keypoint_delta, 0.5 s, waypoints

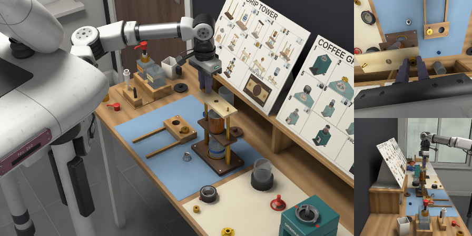R 37 1069 1489, 0 100 0, -61 0 79, 18. Camera 1329, -3 62 78, 100 5 0

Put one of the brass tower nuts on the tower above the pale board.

R499502499464500514531500489
